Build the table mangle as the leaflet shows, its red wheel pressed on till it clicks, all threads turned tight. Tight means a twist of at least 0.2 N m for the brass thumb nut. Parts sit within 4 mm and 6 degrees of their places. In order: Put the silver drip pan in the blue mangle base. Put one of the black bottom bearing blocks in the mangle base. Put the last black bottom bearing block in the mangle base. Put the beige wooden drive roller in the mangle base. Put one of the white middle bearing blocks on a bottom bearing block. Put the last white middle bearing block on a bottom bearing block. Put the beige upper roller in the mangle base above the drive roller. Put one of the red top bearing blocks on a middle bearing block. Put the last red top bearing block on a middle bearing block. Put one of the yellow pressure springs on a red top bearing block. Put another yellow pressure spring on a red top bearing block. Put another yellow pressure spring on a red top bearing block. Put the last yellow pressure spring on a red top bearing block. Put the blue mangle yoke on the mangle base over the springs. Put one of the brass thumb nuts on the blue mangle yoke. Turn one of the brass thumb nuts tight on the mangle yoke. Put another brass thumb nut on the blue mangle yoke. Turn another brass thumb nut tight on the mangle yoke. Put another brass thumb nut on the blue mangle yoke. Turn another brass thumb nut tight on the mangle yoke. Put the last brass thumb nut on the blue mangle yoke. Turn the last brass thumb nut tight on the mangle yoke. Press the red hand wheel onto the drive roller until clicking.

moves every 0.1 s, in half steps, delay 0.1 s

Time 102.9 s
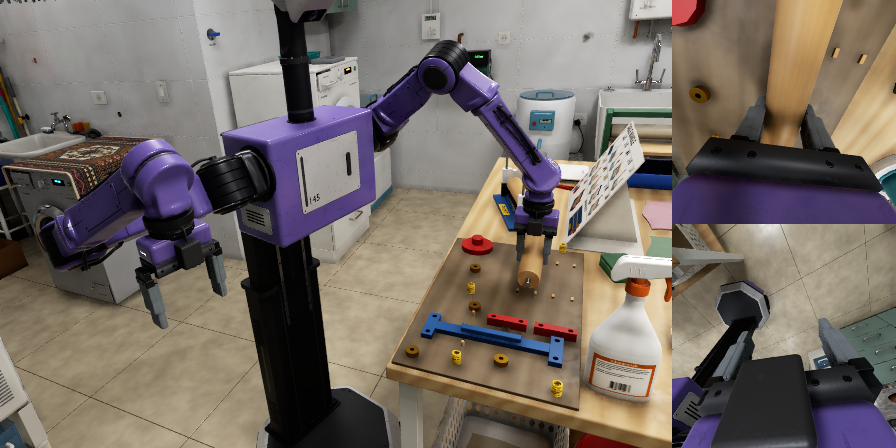C525 R435602401500600500432500426094e372588440 L609651506500600500591500458049e554535516

L514362549500490500500e461424558
L519370565500490500500
L525380583500490500500
L529390596500490500500
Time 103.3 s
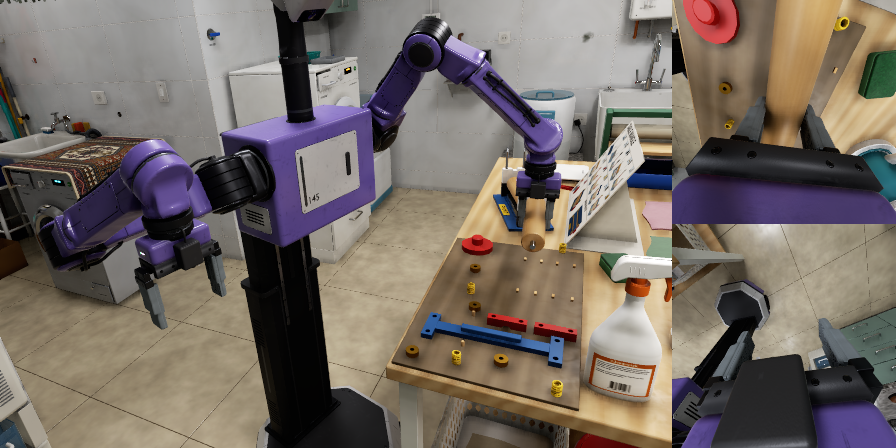C525 R435602401500600500432500426094e372588440 L611630513500600500593500463049e547523524

L532402607500490500500e486462554
L533414617500490500500e493472546
L536428625500488500500
L537440631500488500500
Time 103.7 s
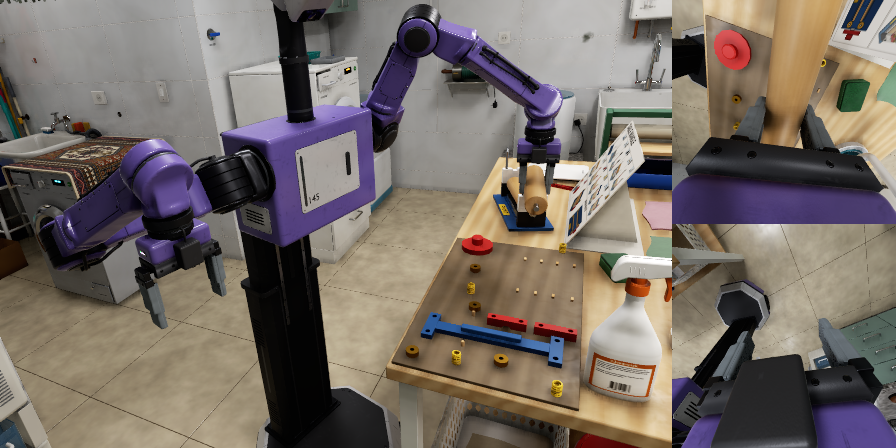C525 R435602401500600500432500426094e372588440 L616616530500600499595500468049e544516533

L539450636501488498500
L539460639501490498500e531492556
L541470640503490499500e536498554
L540478641502490501500e544506557
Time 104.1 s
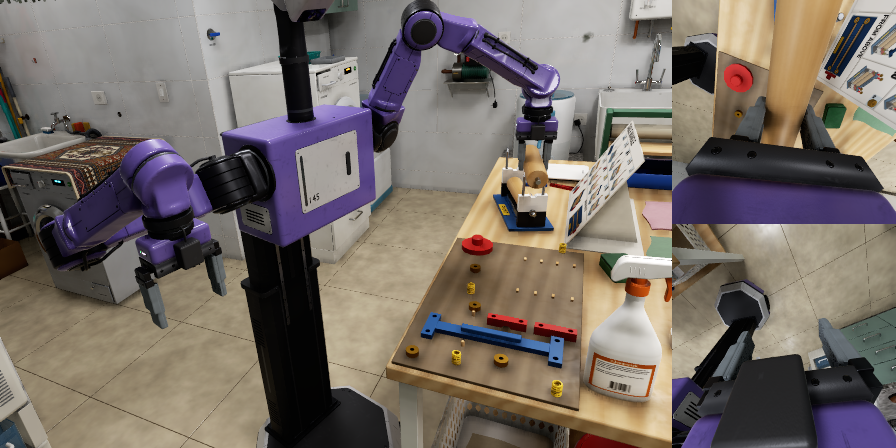C525 R435602401500600500432500426094e372588440 L622608551500600499597500474049e547514542

L542488642502490501500e548510561
L542496642501490498500e551516565
L542504642501490498500e553520569
L542512642501488498500e557526571
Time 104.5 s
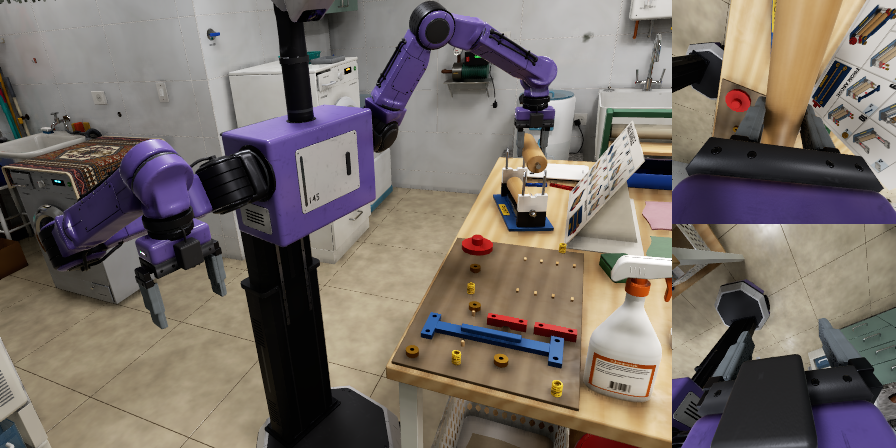C525 R435602401500600500432500426094e372588440 L628607573500600499598500479049e554515551

L541524640501488498500e560534573
L540538634501490498500
L533562617503492499500
L525582594503494499500
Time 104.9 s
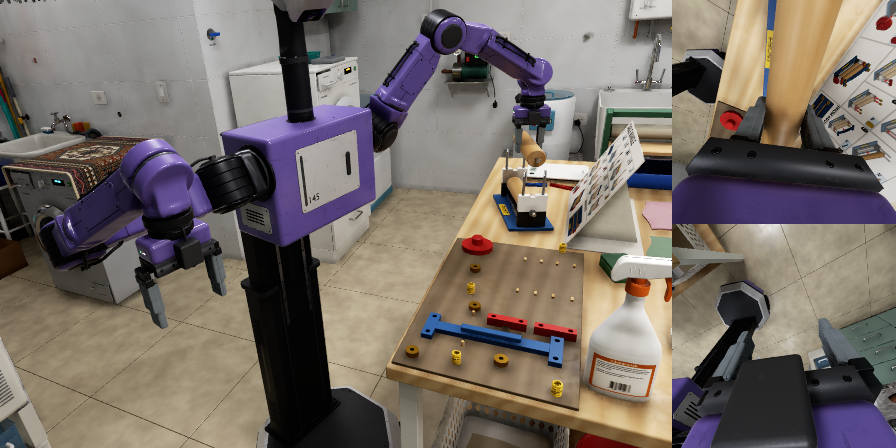C525 R435602401500600500432500426094e372588440 L634611595500600499599500485049e564520563

L515594559
L508592532
L503574511501498498500
L499554502
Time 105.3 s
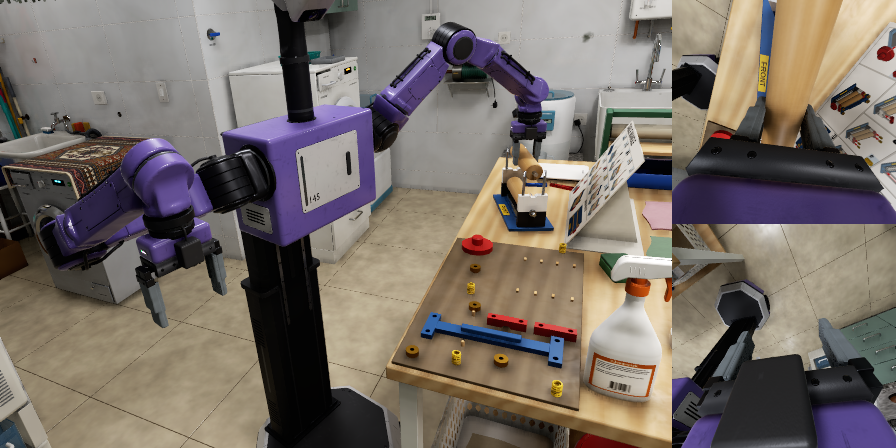C525 R435602402500600500432500426094e372588440 L637626605500600500599500487049e572528571

L498532499
L497516498
hold
L499498497
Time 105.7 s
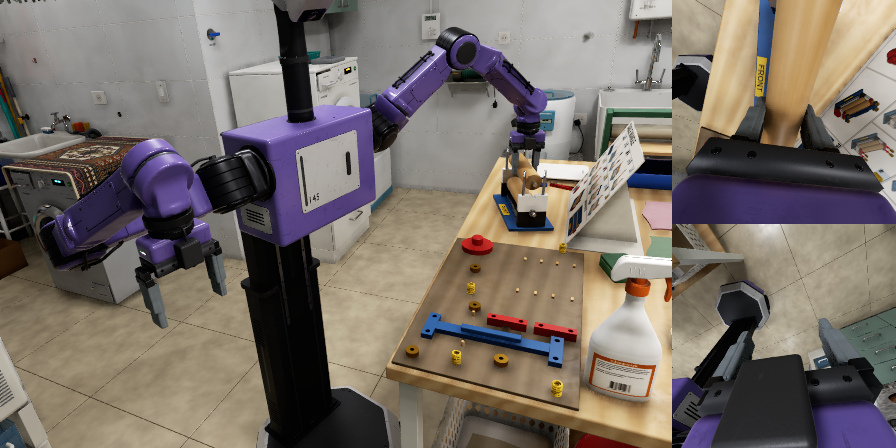C525 R435602401500600500432500426094e372588440 L637632605500600500599500488049e574531573

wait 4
L497496501
hold
hold
L497506498e505506496
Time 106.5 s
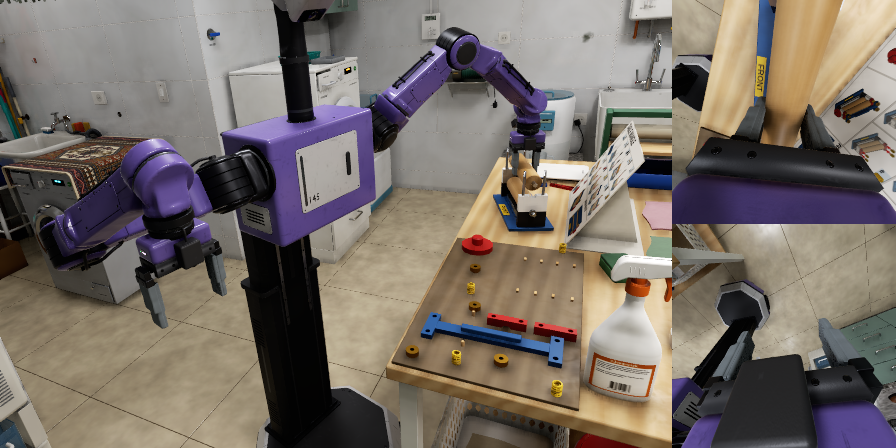C525 R435602401500600500432500426094e372588440 L637633605500600500599500488049e575531573

L497516498e508510498
L497522498e510512499
L498524499e511512501
L497522501e510512503
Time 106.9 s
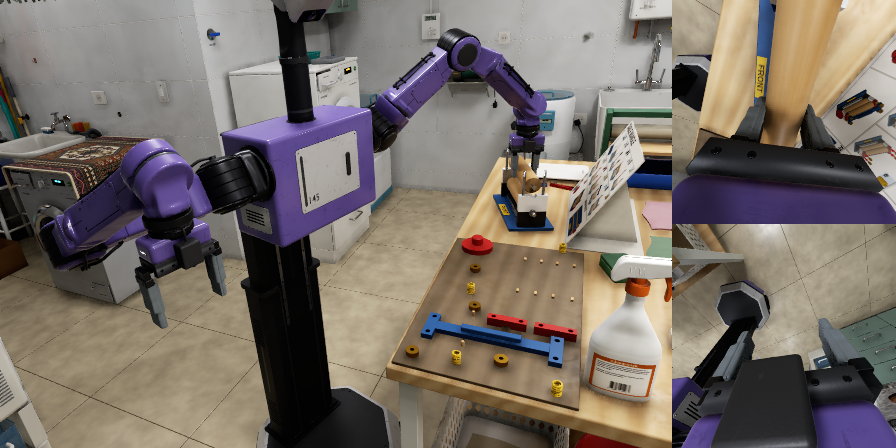C525 R435602401500600500432500426094e372588440 L637635605500600500599500488049e575532572

L497520501e509510505
L497518501e507510504
L498516499e507510504
Le506508501
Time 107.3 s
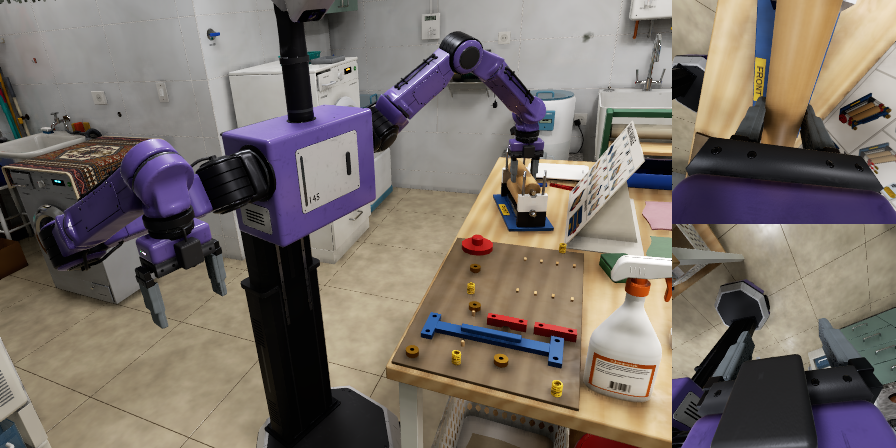C525 R435602401500600500432500426094e372588440 L637639605500600500599500488049e577534573

hold
hold
hold
L498498499500500500510
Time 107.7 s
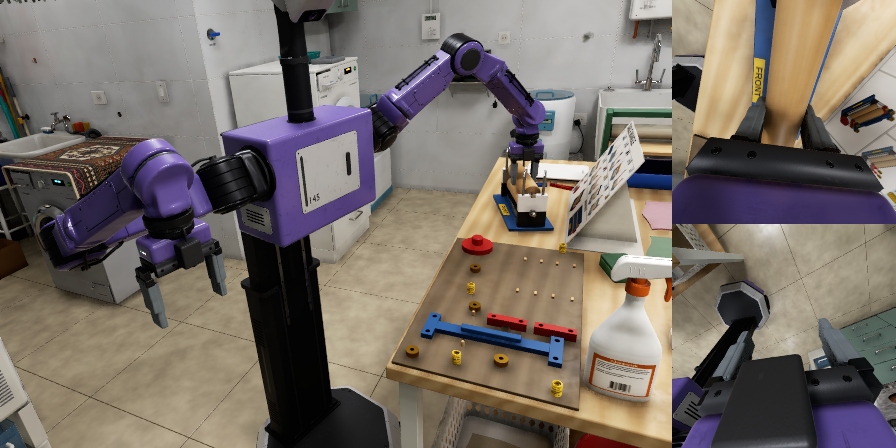C525 R435602401500600500432500426094e372588440 L637641605500600500599500488049e577535573

L498498499500500500509
hold
hold
L500498500
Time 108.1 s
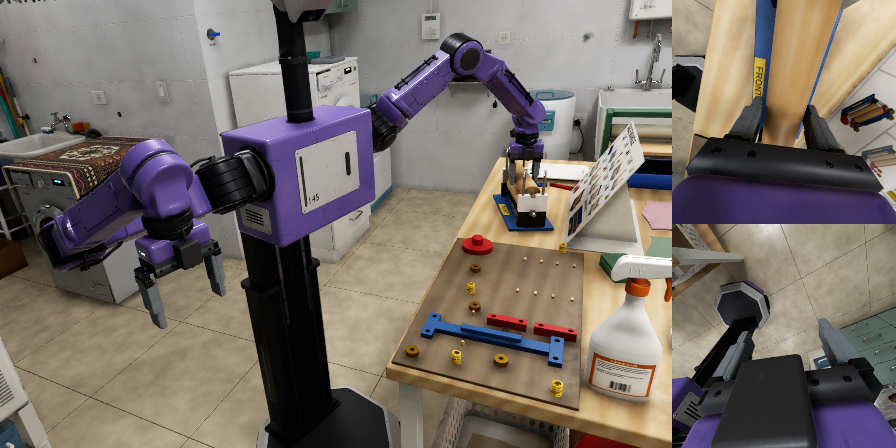C525 R435602401500600500432500426094e372588440 L637640605500600500599500488058e577535573

L500484500
L500462500500502500500
L497432496500508500500
L495408488500516500476
L487394465500526500500e452442475
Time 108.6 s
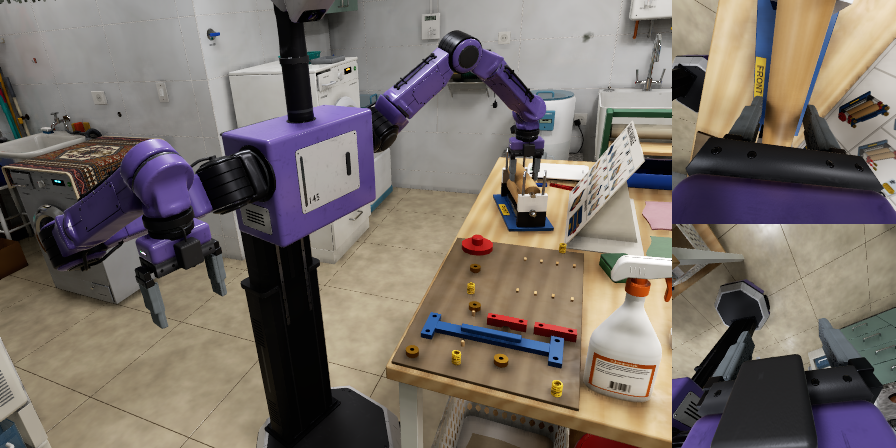C525 R435602401500600500432500426094e372588440 L637636605500600500599500487058e576533572

L479392438500536500500e443436463
L469408407499542502500e436436451
L463428386499546502500e433442447
L457452371499546502500e437452444
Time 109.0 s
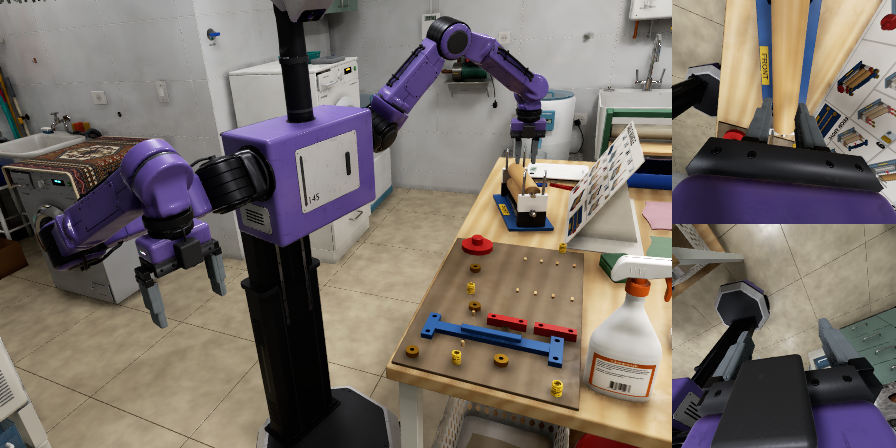C525 R435602401500600500432500426094e372588440 L634620597501600500596499470034e567523568

L457470364499546502500
L456484361499546502500
L455494358499548502500
L454502357500548500500
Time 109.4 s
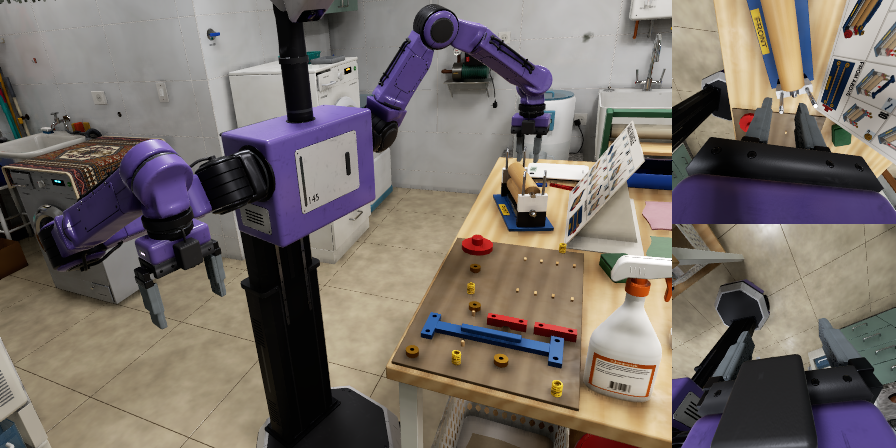C525 R435602401500600500432500426094e372588440 L628613576500600500585500448034e557516559

L455510356500548500500e459486450
L454514357500546500500e466492449
L454520357499546502500e473496450
L455524358499546502500e480500454
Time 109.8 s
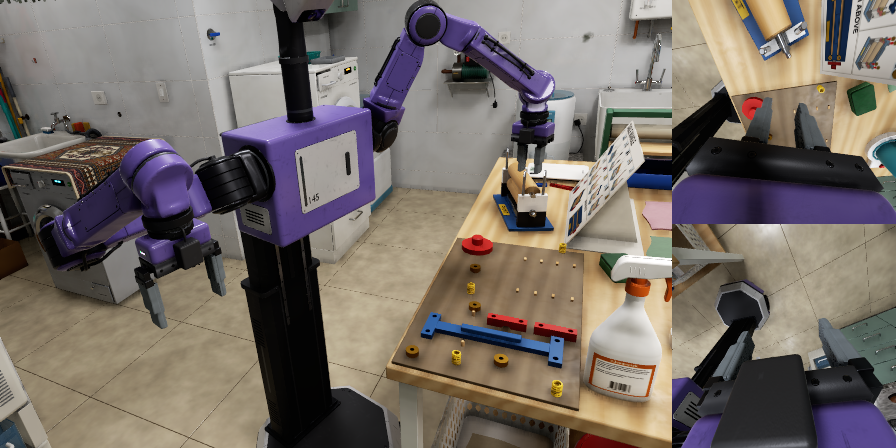C525 R435602401500600500432500426094e372588440 L621614554501600500569500427034e550513551

L455528358499546502500e483504456
L454530360499546502500e488508456
L454532360499546502500e491512454
L456534361497546501500e497516452
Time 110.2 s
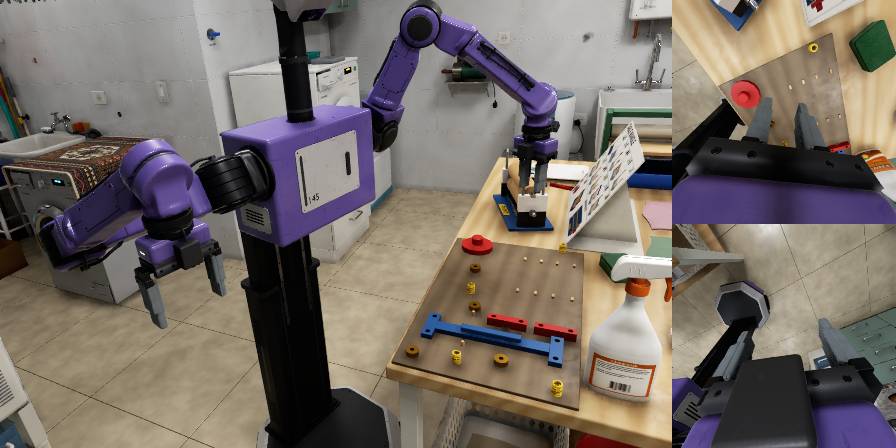C525 R435602401500600500432500426094e372588440 L615617532500600501549501413034e547513543

L456536361497546501500
L456540361497546501500
L456542361498546499500
L457546364498546499500
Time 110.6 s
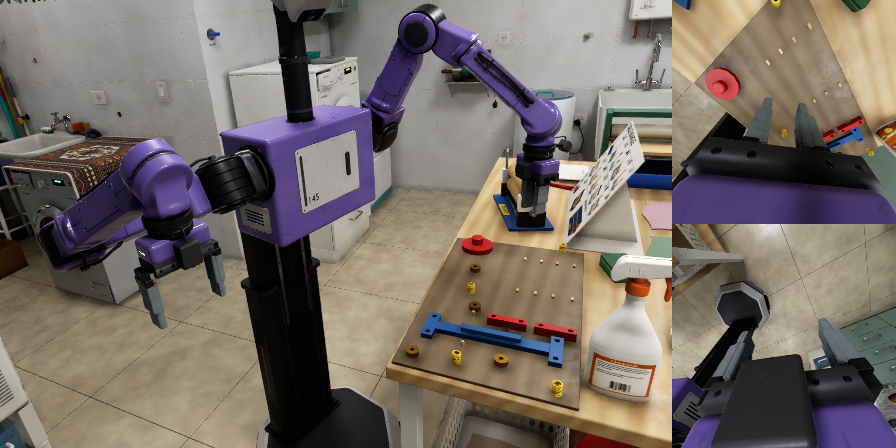C525 R435602401500600500432500426094e372588440 L608623510500600501525500403034e547516535

L457548364500546500500e506542437
L456550366499546502500e506548435
L458552366499546502500e506554432
L458556366497546501500
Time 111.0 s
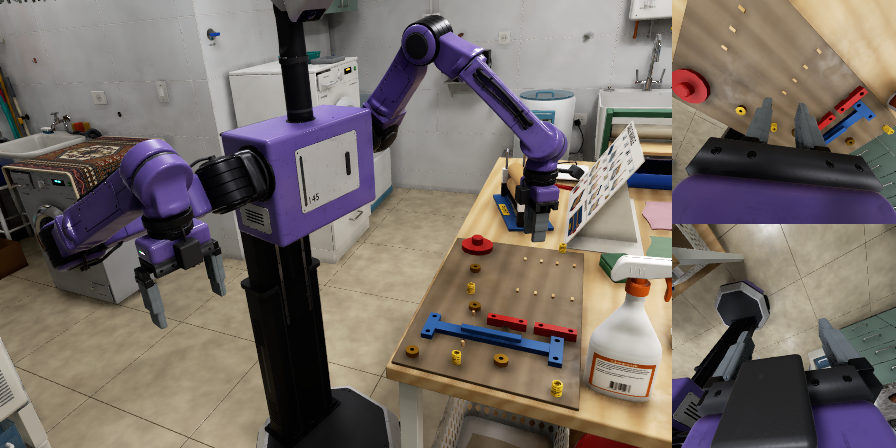C525 R435602401500600500432500426094e372588440 L601630488500600501500501400034e548522526

L458560369497546501500
L459566372497546501500e524574445
L461570377498544499500e532580451
L467572395498538499500e534580459
